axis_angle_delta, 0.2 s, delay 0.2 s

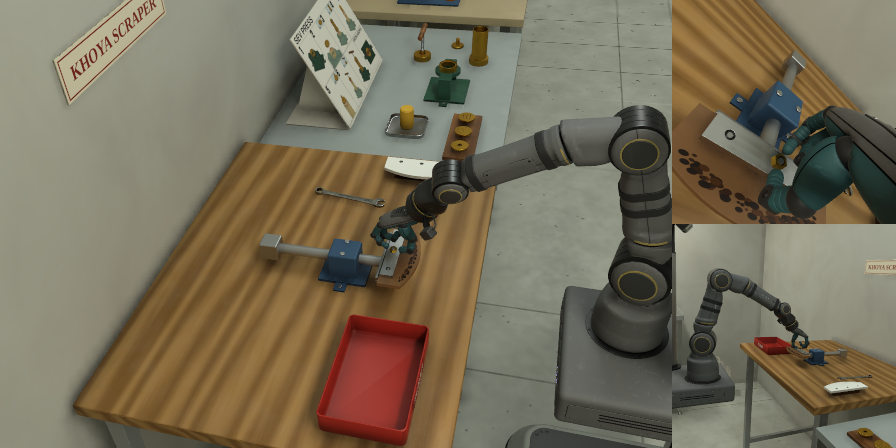R 512 -7 73, -1 1 -100, 98 -20 -1, 11, tips 15 23 90, 15 56 91, 5 37 62. Base. Camera 272 1031 1023, 25 -73 -63, -96 -28 -6

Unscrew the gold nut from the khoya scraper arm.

position: 0.0 -0.1 0.1; rotation: -0.01 -0.01 -1.00 48.5; gripper: 1.2; thumb: 0.0 0.0 0.0; index: 0.0 0.0 0.0; middle: 0.0 0.0 0.0
base: 0.0 0.0 0.0
